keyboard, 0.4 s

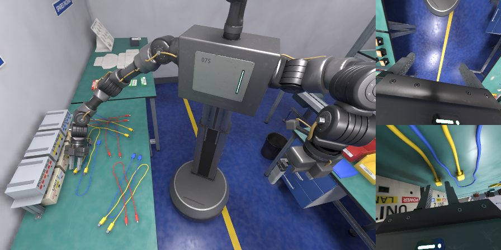R -578 857 491, -9 72 -69, 99 0 -13, 32. L 320 431 236, 0 100 0, 99 0 14, 110. Camera 883, 4 71 71, 100 -5 0

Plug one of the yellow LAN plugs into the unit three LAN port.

R> f5
